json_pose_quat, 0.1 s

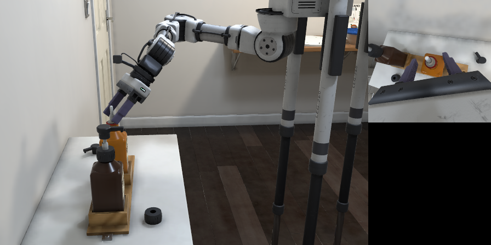R 756 208 209, 63 25 -73, 36 -93 -1, 64. Base. Camera 672 1371 619, -9 -93 -35, -99 10 0
{"arm": {"position": [0.756, 0.208, 0.209], "rotation": [0.071, -0.915, -0.171, -0.359], "gripper": 0.064}, "base": [0.000, 0.000, 0.000]}

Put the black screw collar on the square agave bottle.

{"arm": {"position": [0.754, 0.207, 0.211]}}
